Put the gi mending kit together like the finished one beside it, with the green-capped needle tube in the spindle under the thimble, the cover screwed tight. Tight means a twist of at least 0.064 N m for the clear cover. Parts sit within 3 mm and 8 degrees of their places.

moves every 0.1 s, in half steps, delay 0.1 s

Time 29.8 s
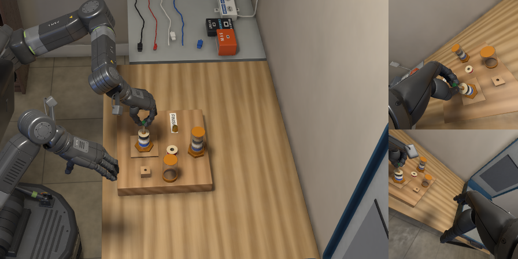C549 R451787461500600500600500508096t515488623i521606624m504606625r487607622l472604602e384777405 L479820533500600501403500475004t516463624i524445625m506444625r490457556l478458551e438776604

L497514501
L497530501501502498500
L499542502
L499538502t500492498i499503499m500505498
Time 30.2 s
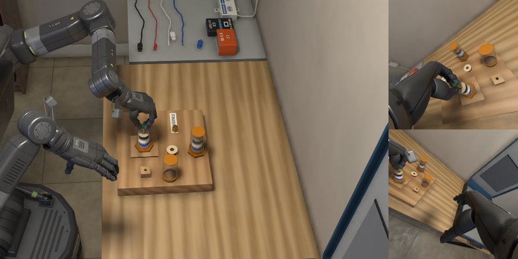C549 R451787461500600500600500508096t515488623i521606624m504606625r487607622l472604602e384777405 L479825533501600502403501476004t516463624i524445625m506444625r490457556l478458551e439778604

L498526503t500497499i500501499m500502499
L498510503t500501500i500499500m500499500
Lt500501500i500499500m500499500
Lt500502500i500498500m500498500
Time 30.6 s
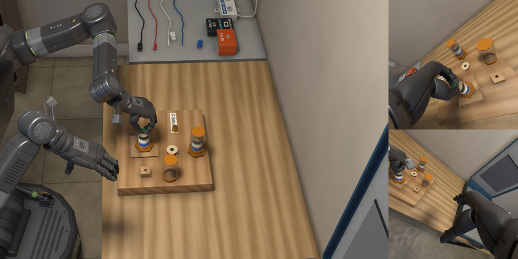C549 R451787461500600500600500508096t515488623i521606624m504606625r487607622l472604602e384777405 L479830533501600502403501476006t516464624i524444625m506443626r490457556l478458551e439781604

L499498502t500502500i500497500m500498500
Lt500505500i500493500m500493500r500501501l500501501
Lr500501502l500500503
Lr500502506l500501504
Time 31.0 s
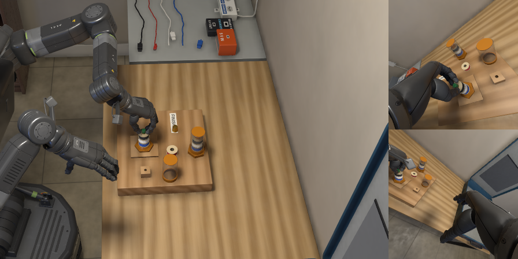C549 R451787461500600500600500508096t515488623i521606624m504606625r487607622l472604602e384777405 L479830533501600502403501476015t515468624i524439625m506438626r490458557l478459552e440781604

Lt500501500i500499501m500501500r500501504l501503504
L497488501498504499500t500505500i500495501m500496500r500503504l501502504
L499472502498510499500t500507500i500494500m500494500r500502503l501501504
L511464512498516499500r500501503e490488522
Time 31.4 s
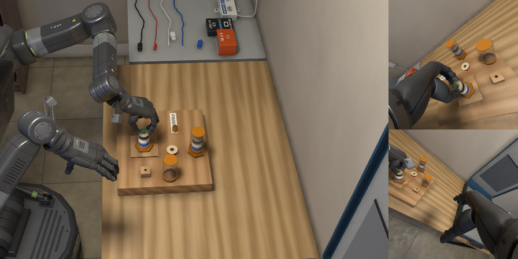C549 R451787461500600500600500508096t515488623i521606624m504606625r487607622l472604602e384777405 L479828533501600501403501478024t515472624i524434626m506434626r490461562l479461557e439781605

L532466528499520502500e488490533
L553484547499524502500r500499501l500500501
L568510557499526502500r500499501
L574528562498526499500
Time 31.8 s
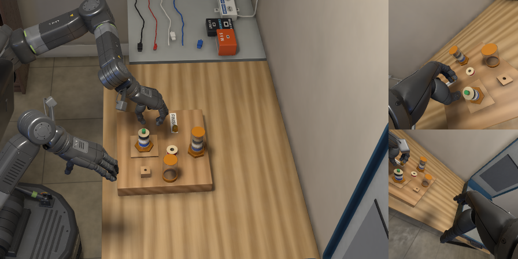C549 R450787461500600500600500508096t515488623i521606624m504606625r487607622l472604602e384777405 L485824537500600501401500490032t515477624i524431625m506430626r491461565l479461559e437779611

L571540559498524499500r500499501
L559544552498524499500
L548546539498524499500
L531542526498520499500e495524518
